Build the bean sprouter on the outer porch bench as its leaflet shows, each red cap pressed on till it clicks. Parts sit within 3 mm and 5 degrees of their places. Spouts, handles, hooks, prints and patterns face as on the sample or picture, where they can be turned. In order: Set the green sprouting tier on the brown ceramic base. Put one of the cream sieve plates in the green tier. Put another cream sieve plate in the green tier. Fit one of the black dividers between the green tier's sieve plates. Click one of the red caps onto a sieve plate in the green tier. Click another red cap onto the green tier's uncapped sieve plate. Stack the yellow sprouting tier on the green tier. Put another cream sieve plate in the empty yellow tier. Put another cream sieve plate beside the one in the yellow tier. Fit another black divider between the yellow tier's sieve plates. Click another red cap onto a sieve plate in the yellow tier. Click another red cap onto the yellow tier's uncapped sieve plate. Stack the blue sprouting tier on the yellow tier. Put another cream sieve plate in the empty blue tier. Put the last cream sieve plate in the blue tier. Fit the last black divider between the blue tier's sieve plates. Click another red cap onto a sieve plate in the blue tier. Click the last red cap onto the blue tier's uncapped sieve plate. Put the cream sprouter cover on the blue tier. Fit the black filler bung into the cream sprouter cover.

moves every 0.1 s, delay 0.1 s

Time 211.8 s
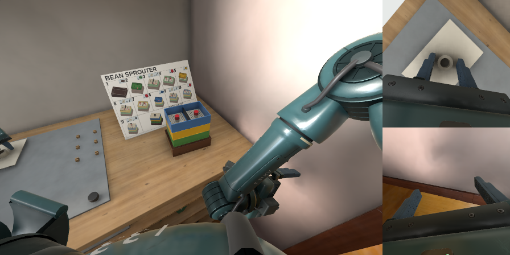C542 R565599296592532524524408532110e555519292 L313616339460588527556500583044e369545263

hold
L500500500500500500479
hold
hold
hold
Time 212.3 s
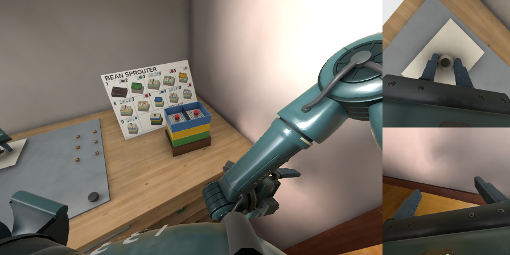C542 R565599296592532524524408532110e555519293 L313616339460588527556500583029e369545263

L500499500
L501493500
L504487501500501500500
L517482502500505500500
L533478505500509500500
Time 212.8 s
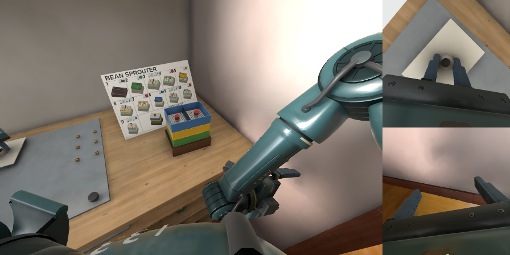C542 R565599296592532524524408532110e555519293 L313614340461588527557500582028e369545261

L543478506500511500500
L549481507500513500500
L552484508500514500500
L553485508500514500500
L553485507500514500500
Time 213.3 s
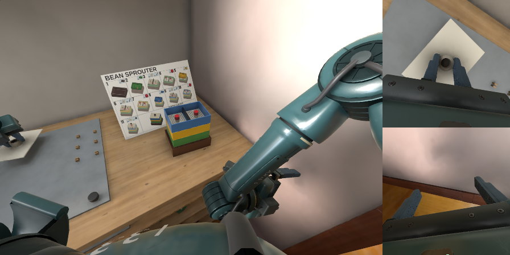C542 R565599296592532524524408532110e555519293 L337603343467588535573500569028e368547251

L553485508499514500500
L553486508499514500500e500500502
L554487508500514499500e500501504
L554487508500514499500e500499507
L554487508500514500500e500497511
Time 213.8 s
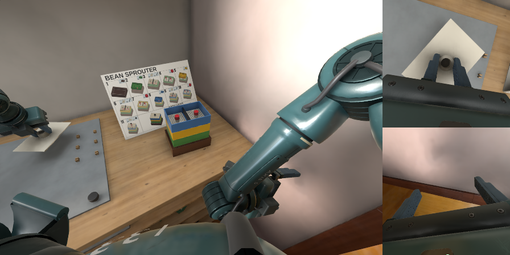C542 R565599296592532524524408532110e555519292 L366595347477588542588500548028e368546250

L554487508500514500500e501497515
L554487507500514500500
L553487508500514500500
L554488507500514500500
L554487507500514500500
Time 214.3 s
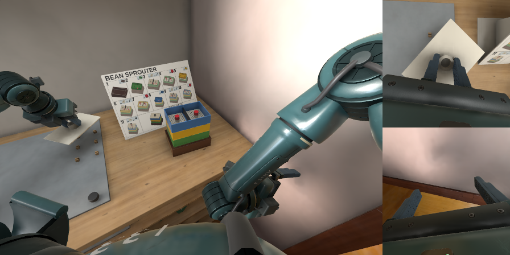C542 R565599296592532524524408532110e555519293 L395588352488588547597500523028e369544259

L554487507500514500500
L554488507499514499500
L554488508500514499500
L554489507500514500500
L555489507500514500500
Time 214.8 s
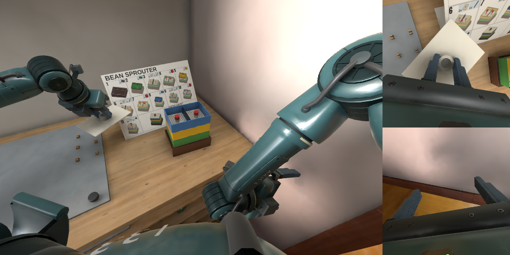C542 R565599296592532524524408532110e555519293 L424581355501588548600500497028e373538275

L555489507500515500500e519482534
L554489507500515499500e521483533
L554488506500514499500e524486533
L555491505500514500500e527486533
L555491506501514500500e531486532
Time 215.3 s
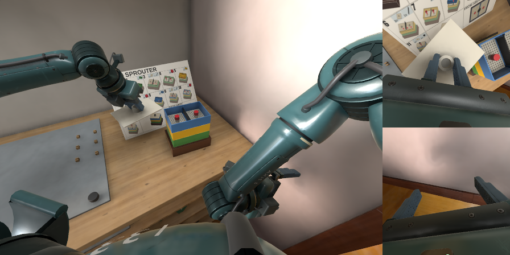C542 R565599296592532524524408532110e555519293 L454575359514588545596500470028e384530294

L555491506500514500500e531486529
L554493506500514500500
L552494506500514499500
L545497505500512499500
L536500504500510500500
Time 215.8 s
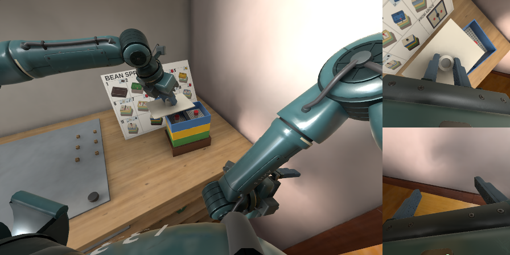C542 R565599296592532524524408532110e555519293 L484571362525588540585500447028e401524310

L524503502500507500500
L514504501
L505503500500501499500
L501501500
hold
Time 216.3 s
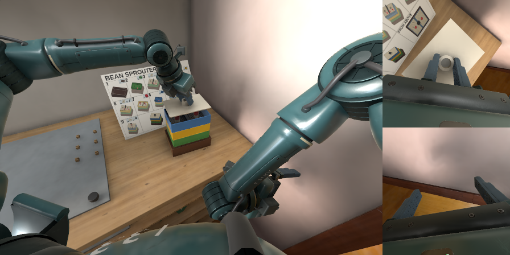C542 R565599296592532524524408532110e555519293 L495572364530588537578500438028e410524315

hold
L500504500
L501509499e500500500
L501512499
L501511499500501500500
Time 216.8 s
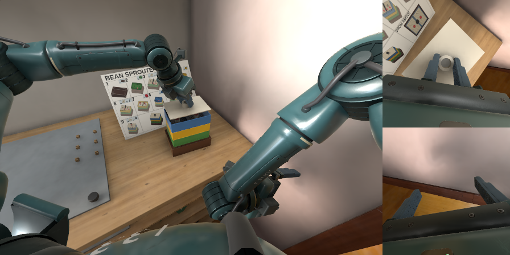C542 R565599296592532524524408532110e555519292 L496575363530588537578499438028e410524315

L500510499
L500508500
L500507500
L500506500
hold
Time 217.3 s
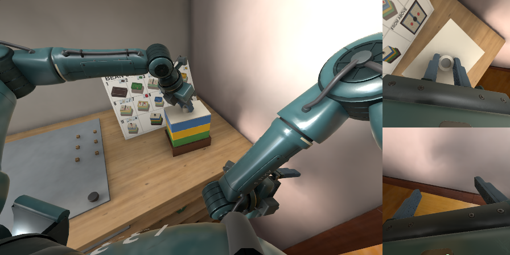C542 R565599296592532524524408532110e555519293 L496579363530588537578499437028e410526316

hold
L500501500500500500511
hold
hold
hold
L500499500
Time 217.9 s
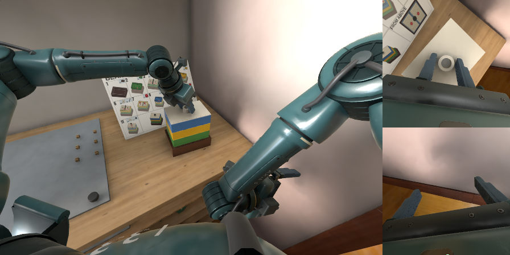C542 R565599296592532524524408532110e555519292 L496580363530588537578499437039e410526316

L500493500
L499484500
L497472498499499500500
L493466494498497500500
L481480483495492501500e488488490
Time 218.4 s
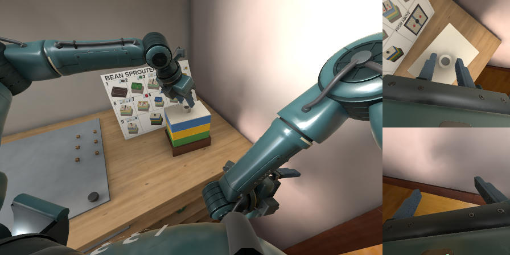C542 R565599296592532524524408532110e555519292 L495571363530588536578499438039e409524315

L468501471491487502503e477495485
L462514466489485502500e473503483
L461518466489485502500e473507482
L462520466489485502500e473510481
L462520466489485502500e473510479
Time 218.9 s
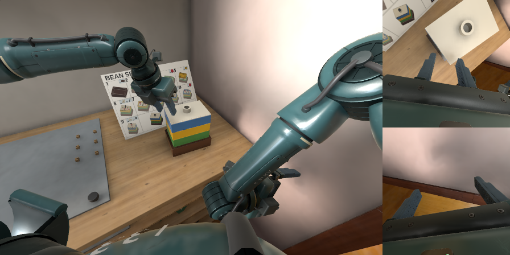C542 R565599296592532524524408532110e555519292 L478573347520594527591492460042e398523307

L462522465489485502500
L462522465489485502500
L462523465488485502500
L462523465488485502500
L462523465489485503500
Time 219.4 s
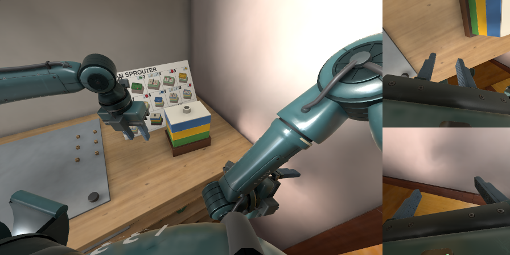C542 R565599296592532524524408532110e555520293 L457585328512599511599490489042e384530294

L463523465489485503500
L463524465489485502500
L463525466489485502500
L464526466489485502500
L466526467490486502500e490515456
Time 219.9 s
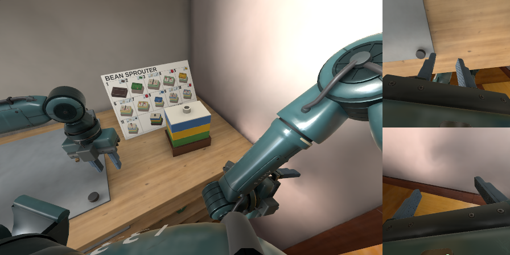C542 R566599296592532524524408532110e555520293 L437599309507600493598494519042e372540273

L471523472491488502500
L478520479493491501500
L486516486496495501500
L492511493498497501500
L497505498
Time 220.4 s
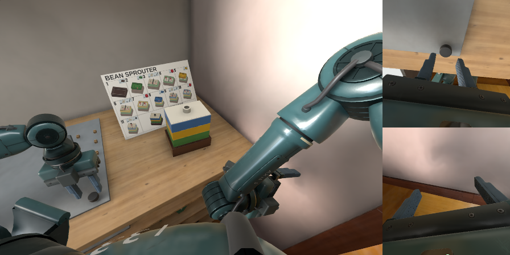C542 R565599296592532524524408532110e555519293 L425609297507598482593499536042e368544255

hold
L500500500
hold
L500501500
L500503500
L501507500
L501511500
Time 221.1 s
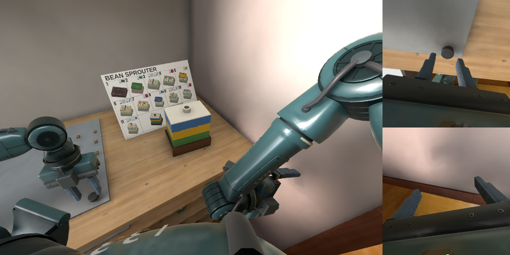C542 R565599296592532524524408532110e555519293 L425611296507598482593500536042e368544255

L501514500
L500512501
L500507501
L500503500
hold
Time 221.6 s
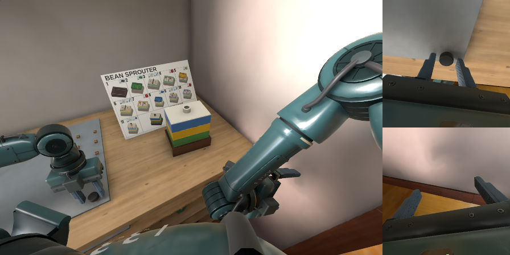C542 R565599296592532524524408532110e555519292 L425616296507598482593500536042e368543257

hold
L500500500500500500460
L500500500500500500460
L500500500500500500460
hold
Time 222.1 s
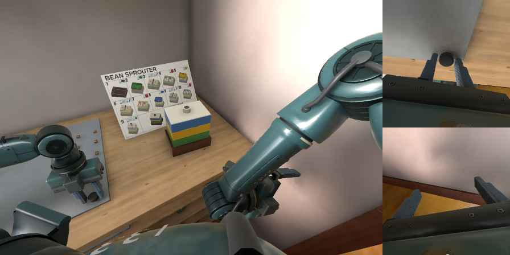C542 R565599296592532524524408532110e555519293 L425617296507598482593500536032e368543257

hold
hold
L500498500
L501492500
L503485502
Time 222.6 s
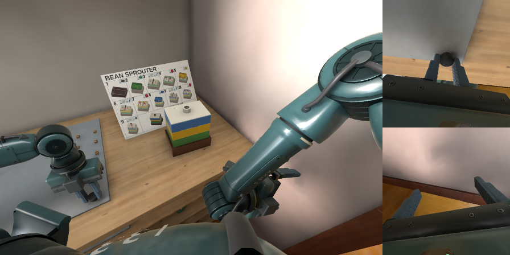C542 R565599296592532524524408532110e555519292 L425616296507598482593500536026e368543257

L512477511
L522471521
L531470528
L535471532
L536472533
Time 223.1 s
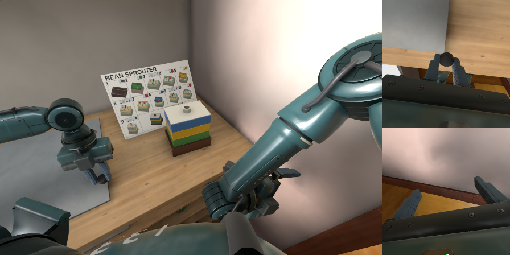C542 R565599296592532524524408532110e555519293 L435602306507598481593500536026e371541269

L537473533e525479549
L537474533
L537474534
L538475534500500499500
L538476534
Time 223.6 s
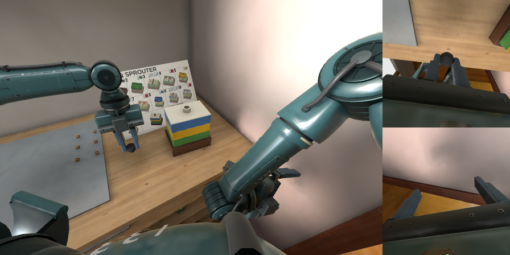C542 R565599296592532524524408532110e555519293 L455588324507598481593501536026e385530296

L538477534
L538477534e540483528
L539478535e543484526
L539479535e545487523
L538481534e546491520
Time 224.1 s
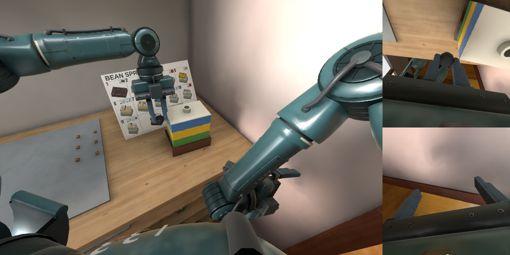C542 R565599296592532524524408532110e555520293 L476575344507598481593500537026e407522313

L537483534500500499500e548493517
L533488530
L527494525
L518500517
L510505509
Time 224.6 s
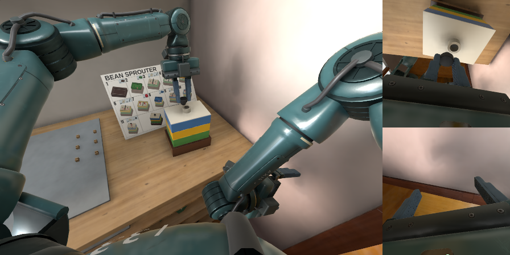C542 R565599296592532524524408532110e555519292 L493569360507598481593500536026e431519321

L504504504
hold
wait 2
L499504501
L499508502
L500509502
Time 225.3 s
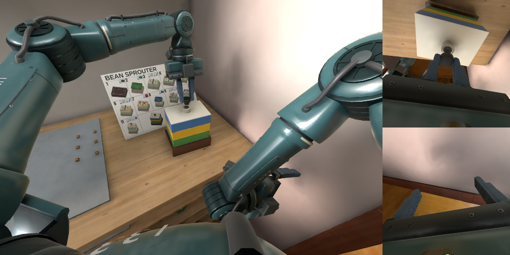C542 R565599296592532524524408532110e555519293 L495570361507598482593500536026e435520322

L500508501500499500500
L500507500
L500507500
L500509500
L500511500
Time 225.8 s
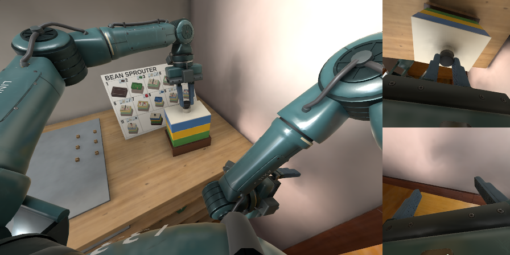C542 R565599296592532524524408532110e555519293 L495575362508598482593500537026e435522323

L500515500
L500517500
L500516500
L500515501
L500508500
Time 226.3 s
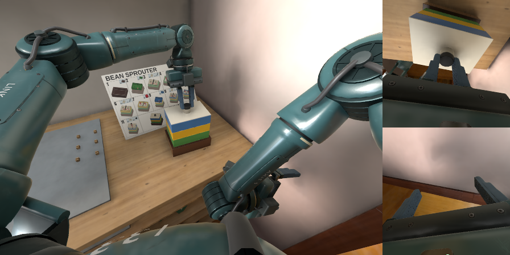C542 R565599296592532524524408532110e555520293 L495577363508598482593500537026e435524324

L500500500e499496499
L500497500
L500495500
hold
hold
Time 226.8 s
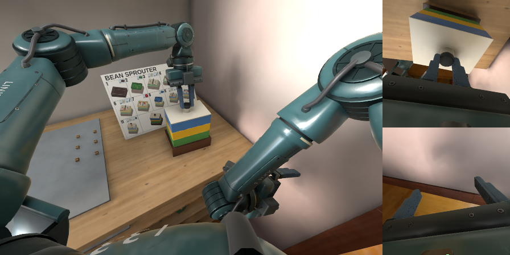C542 R565599296592532524524408532110e555519293 L495576362507598482593500537026e435522323

hold
L500502500
L500505499
hold
L500501500500500500511
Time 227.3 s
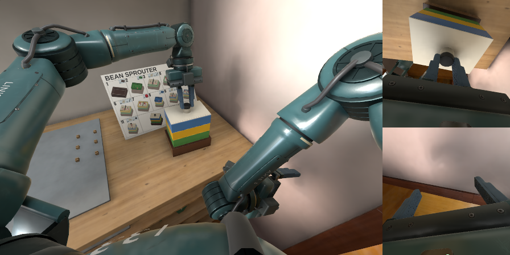C542 R565599296592532524524408532110e555519293 L495577362508598482593500537026e435523323

hold
hold
hold
L500499500
L500494500
L500486499
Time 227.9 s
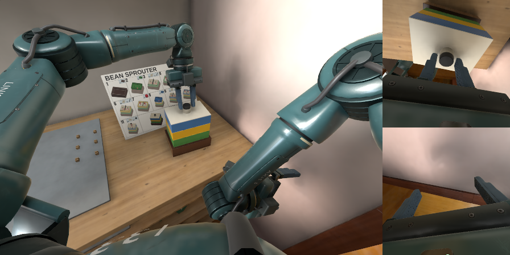C542 R565599296592532524524408532110e555519293 L495576362507598482593500537037e435523323

L501474496
L503465492
L505465487
L506472485e501483495
L504480488
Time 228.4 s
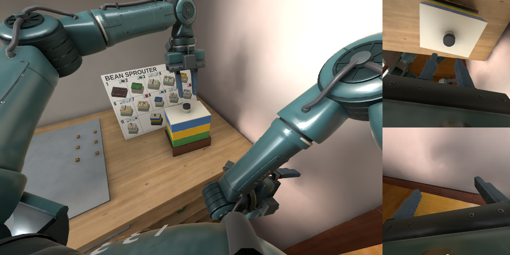C542 R565599296592532524524408532110e555519293 L497561358508598482593500537037e435517321

L503488492
hold
L501499499
hold
L500500500
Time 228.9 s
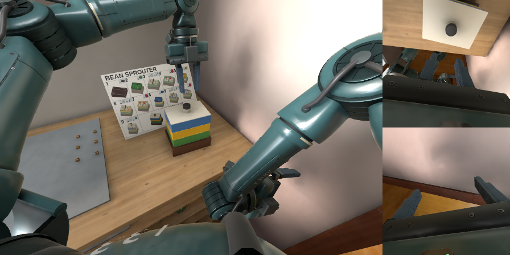C542 R565599296592532524524408532110e555519293 L498557355508598482593500537037e435513320

hold
hold
hold
hold
hold
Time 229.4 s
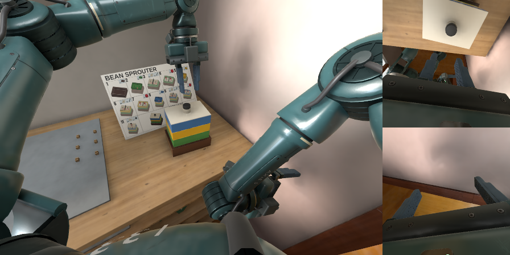C542 R565599296592532524524408532110e555519293 L498557355508598481593500537037e435513320

done
